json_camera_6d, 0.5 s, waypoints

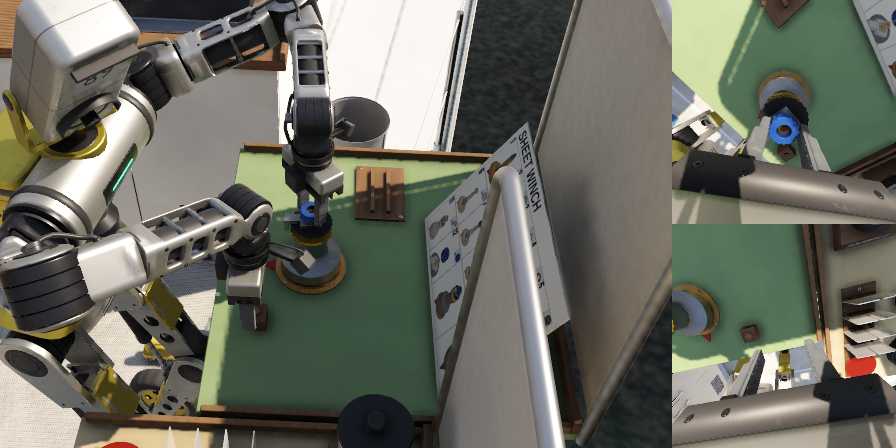R -129 124 1236, -3 67 74, -4 74 -67, 56. L -42 -25 1407, -3 67 74, 61 60 -52, 38. Base. Camera 1184, 3 -67 -74
{"right": {"position": [-0.129, 0.124, 1.236], "rotation": [0.999, 0.050, -0.006, -0.041, 0.741, -0.671], "gripper": 0.056}, "left": {"position": [-0.042, -0.025, 1.407], "rotation": [0.794, -0.432, 0.428, 0.607, 0.603, -0.518], "gripper": 0.038}, "base": [0.000, 0.000, 0.000]}

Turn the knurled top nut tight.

{"right": {"position": [-0.129, 0.124, 1.236], "rotation": [0.999, 0.050, -0.006, -0.041, 0.741, -0.670], "gripper": 0.056}, "left": {"position": [-0.042, -0.024, 1.406], "rotation": [0.992, 0.113, -0.057, -0.122, 0.734, -0.668], "gripper": 0.030}, "base": [0.000, 0.000, 0.000]}
